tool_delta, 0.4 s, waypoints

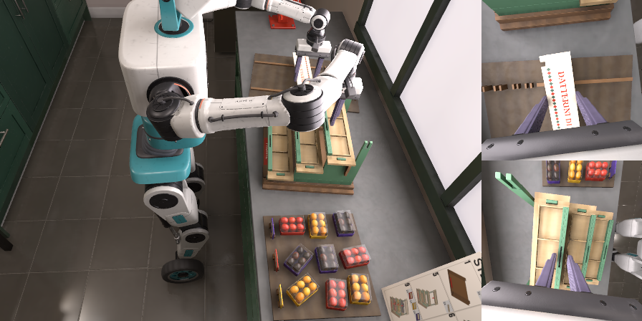R 309 806 798, -1 100 1, -100 -1 8, 28. L 303 929 1161, -4 100 -5, -100 -4 2, 68. Base. Camera 1816, 3 79 61, 100 -4 0

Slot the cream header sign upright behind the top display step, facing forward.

R476554459485488545500 L560535457479526455490 B500500500
